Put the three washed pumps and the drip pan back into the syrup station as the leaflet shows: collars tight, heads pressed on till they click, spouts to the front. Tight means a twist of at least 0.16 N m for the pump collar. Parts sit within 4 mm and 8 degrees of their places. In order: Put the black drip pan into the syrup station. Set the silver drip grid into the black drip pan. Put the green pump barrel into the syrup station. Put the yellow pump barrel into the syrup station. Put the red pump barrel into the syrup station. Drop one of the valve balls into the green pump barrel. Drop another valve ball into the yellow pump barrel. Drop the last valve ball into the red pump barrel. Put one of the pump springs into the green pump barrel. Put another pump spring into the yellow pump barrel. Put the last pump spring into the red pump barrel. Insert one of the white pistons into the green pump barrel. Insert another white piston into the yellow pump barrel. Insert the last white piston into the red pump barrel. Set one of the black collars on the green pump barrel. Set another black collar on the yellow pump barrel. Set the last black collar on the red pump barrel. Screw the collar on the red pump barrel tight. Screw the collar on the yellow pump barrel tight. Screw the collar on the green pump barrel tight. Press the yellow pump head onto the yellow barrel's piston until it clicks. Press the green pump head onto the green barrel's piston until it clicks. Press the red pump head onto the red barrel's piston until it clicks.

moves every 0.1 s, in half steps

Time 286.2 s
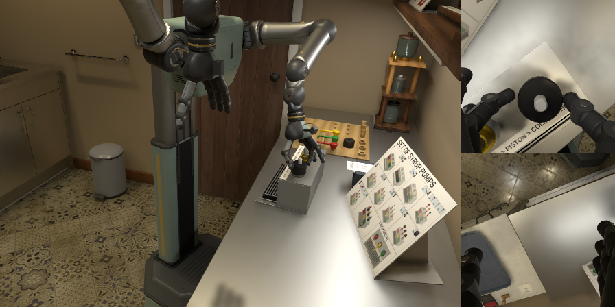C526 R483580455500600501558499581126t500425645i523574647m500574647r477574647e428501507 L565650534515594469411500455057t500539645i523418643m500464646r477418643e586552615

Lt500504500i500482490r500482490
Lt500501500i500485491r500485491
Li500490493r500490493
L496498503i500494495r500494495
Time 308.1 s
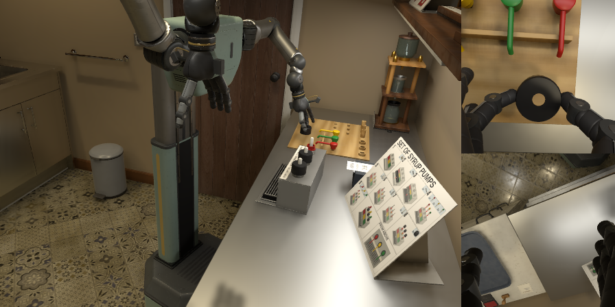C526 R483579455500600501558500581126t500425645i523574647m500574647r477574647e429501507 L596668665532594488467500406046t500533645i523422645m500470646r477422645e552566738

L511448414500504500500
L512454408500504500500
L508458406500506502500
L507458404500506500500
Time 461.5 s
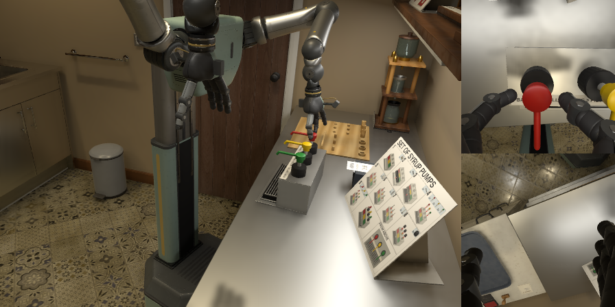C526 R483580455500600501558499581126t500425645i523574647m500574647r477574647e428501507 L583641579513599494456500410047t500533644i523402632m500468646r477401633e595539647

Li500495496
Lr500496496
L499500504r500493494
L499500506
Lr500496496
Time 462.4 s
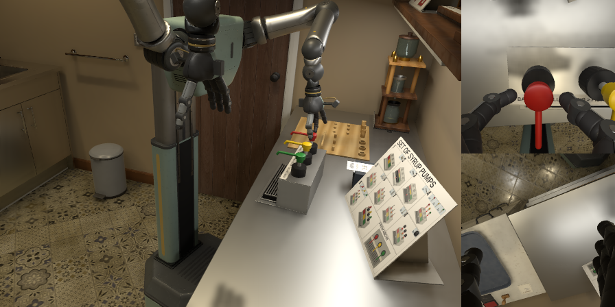C526 R483580455500600501558499581126t500425645i523574647m500574647r477574647e428501507 L583639580513599494456500410048t500534645i523398630m500468646r477398629e595538648

L491446511503500504500t500506500m500494500
L479442525505500507500t500509500m500491500
L465440543505500509500t500510500m500491500e484452534
L453440559506500513500e478442545
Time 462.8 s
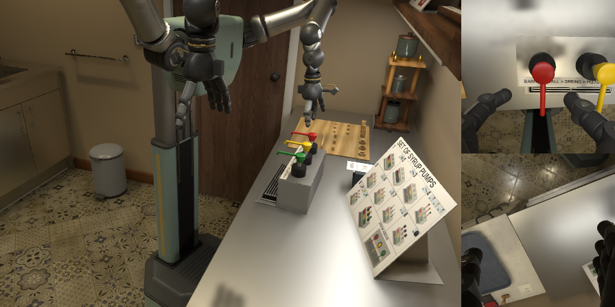C526 R483580455500600501558499581126t500425645i523574647m500574647r477574647e428501507 L579627585508600496456500410062t500540645i523398630m500461646r477398629e592530654

L446442566506500515500e481458553
L443444568508500515500e485472556
L443446568508500515500e485478554
L446450566508500513500e475466556
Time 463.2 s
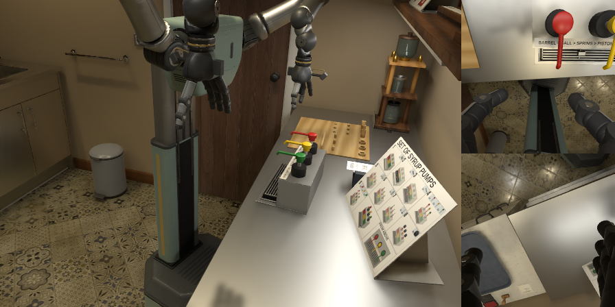C526 R483580455500600501558499581126t500425645i523574647m500574647r477574647e428501507 L567615599498600501456500410069t500544645i523398630m500458646r477398629e588522666

L451460559506500511500e476472550
L458474550506500511500e487488538
L470494534505500509500e499502520
L483510521503500506500e503508506
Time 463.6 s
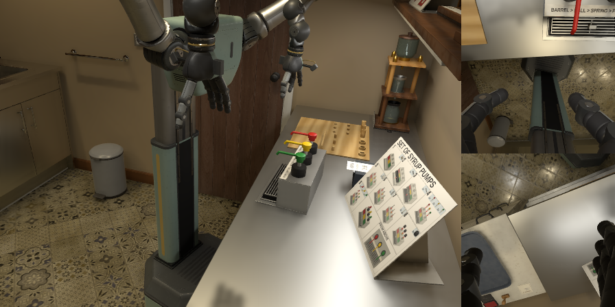C526 R483580455500600501558499581126t500425645i523574647m500574647r477574647e428501507 L558609609491599504456500410069t500545645i523398630m500458646r477398629e585519675

L493510509
hold
hold
hold
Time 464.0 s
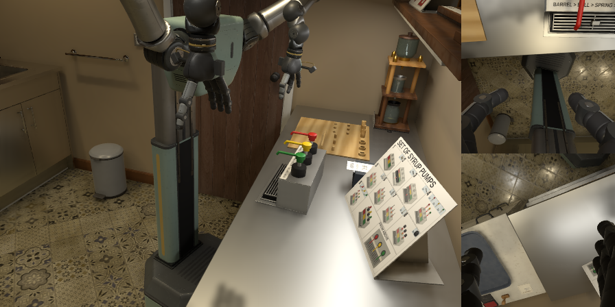C526 R484580455500600501558499581126t500425645i523574647m500574647r477574647e428501507 L557611610489599505456500410069t500545645i523398630m500458646r477398629e585519676

hold
L499500504
hold
hold
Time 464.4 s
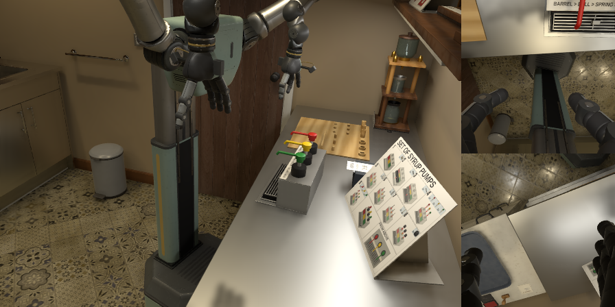C526 R483580455500600501558499581126t500425645i523574647m500574647r477574647e428501507 L557611610489599505456500410069t500545645i523398630m500458646r477398629e585519676

hold
hold
hold
hold
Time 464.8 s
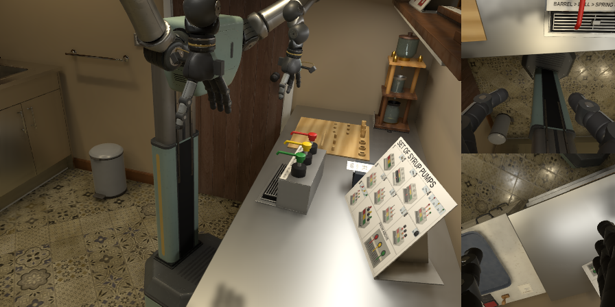C526 R483580455500600501558499581126t500425645i523574647m500574647r477574647e428501507 L557611610489599505456500410069t500545645i523398630m500458646r477398629e585519676

hold
hold
hold
hold
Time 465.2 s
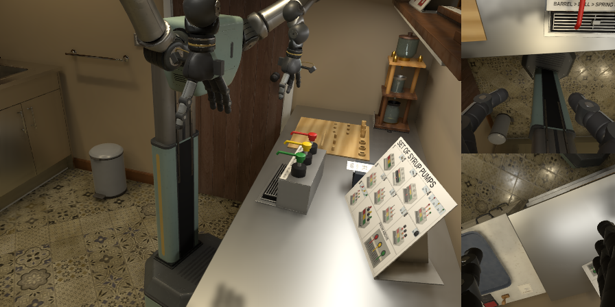C526 R483580455500600501558499581126t500425645i523574647m500574647r477574647e428501507 L557611610489599505456500410069t500545645i523398630m500458646r477398629e585519676

done
